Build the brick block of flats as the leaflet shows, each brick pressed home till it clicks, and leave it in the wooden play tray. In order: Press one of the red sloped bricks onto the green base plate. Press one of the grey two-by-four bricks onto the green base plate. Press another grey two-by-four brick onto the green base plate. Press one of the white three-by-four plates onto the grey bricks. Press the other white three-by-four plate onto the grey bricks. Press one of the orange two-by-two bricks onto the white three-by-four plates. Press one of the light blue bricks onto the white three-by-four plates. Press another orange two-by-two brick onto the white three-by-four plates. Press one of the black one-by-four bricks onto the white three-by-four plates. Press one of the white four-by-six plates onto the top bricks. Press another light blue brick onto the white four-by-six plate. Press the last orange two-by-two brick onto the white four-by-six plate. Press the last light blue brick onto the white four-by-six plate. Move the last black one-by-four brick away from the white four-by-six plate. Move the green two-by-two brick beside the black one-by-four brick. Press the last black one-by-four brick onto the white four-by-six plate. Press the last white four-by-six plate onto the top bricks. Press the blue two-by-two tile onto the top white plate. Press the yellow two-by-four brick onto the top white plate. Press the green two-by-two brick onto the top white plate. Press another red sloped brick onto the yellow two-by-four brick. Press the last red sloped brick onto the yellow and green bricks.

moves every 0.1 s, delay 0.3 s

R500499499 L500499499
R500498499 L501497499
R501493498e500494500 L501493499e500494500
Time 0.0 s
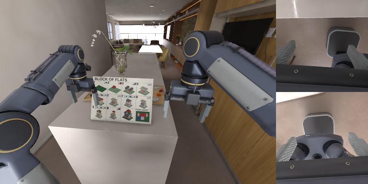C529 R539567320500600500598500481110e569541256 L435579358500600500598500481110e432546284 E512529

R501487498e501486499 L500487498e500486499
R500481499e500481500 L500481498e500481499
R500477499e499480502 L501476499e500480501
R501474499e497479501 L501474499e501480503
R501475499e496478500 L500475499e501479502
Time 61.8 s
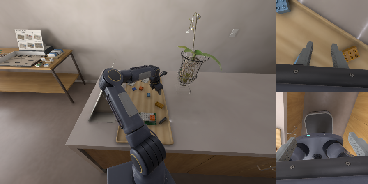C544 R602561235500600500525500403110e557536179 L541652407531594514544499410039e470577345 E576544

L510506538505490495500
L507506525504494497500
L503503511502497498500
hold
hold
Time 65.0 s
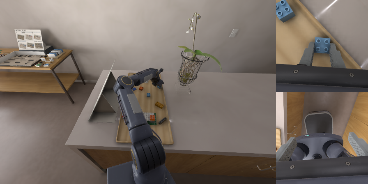C544 R602561234500600500525500403110e557536179 L549665438538587532566499425031e480596359 E576544

L487476468500507500500
L481480454500511500500
L479486446500514500500
L477489441500516500500
L477491440499516500500
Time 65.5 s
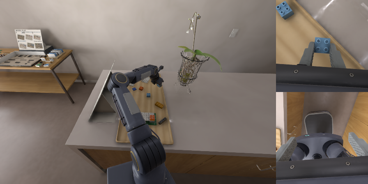C544 R602561234500600500525500403110e557536179 L546654429540586531561500420031e474587353 E576544

L476492439499516500500
L477494440499516499500
L477495440499516499500
L477496441499516500500e467508460
L476498439500516500500
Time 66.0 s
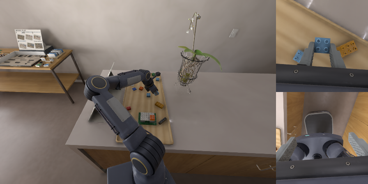C544 R602561235500600500525500403110e557536179 L535649400546587520538501408031e455578334 E576544

L476499441500515499500
L477500443499515500500
L480502449499513500500
L485505461499510500500
L490506473500506500500
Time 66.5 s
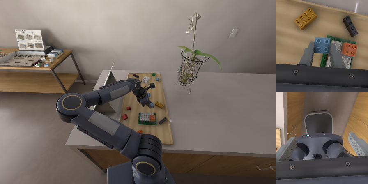C544 R602561235500600500525500403110e557536180 L521648365550586504507501400031e438581311 E576544

L495504488500503500500
L499501496
hold
hold
L500499499
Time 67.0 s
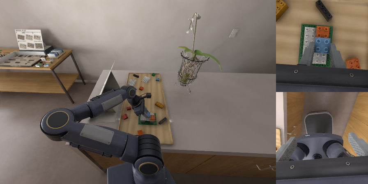C544 R602561235500600500525500403110e557536180 L515650350550587498495500400031e432586296 E576544

hold
L499501499
L499504499
L499507499
L500510499
L501510499e498508504
L501508499e497509503
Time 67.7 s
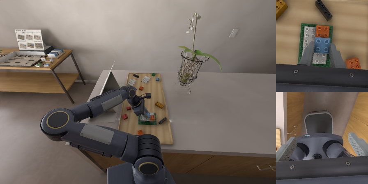C544 R602561235500600500525500403110e557536180 L515651350550587497494500400031e432586296 E576544

L500506499e499504502
L500505500e500500502
L500504500500500500500e500501502
L500504499e500502501
L501507499e500501502
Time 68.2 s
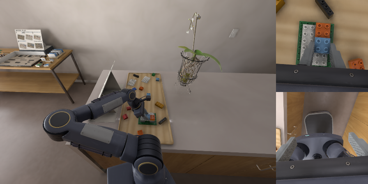C544 R602561235500600500525500403110e557536180 L515656350550587497495500400031e431589297 E576544

L501511499
L502509499
hold
hold
L500504499
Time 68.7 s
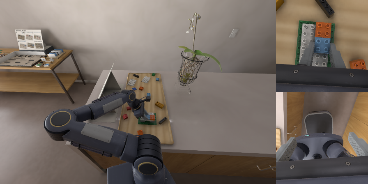C544 R602561235500600500525500403110e557536180 L516658350551586497495500400031e431590299 E576544

L499500499500500500510
L499499499500500500508
hold
hold
hold
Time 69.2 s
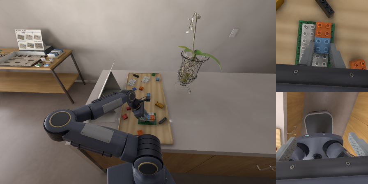C544 R602561235500600500525500403110e557536180 L515657350551586497495500400031e431590298 E576544

hold
L500498499
L500488499
L500478502500499501503
L498480518500494503500
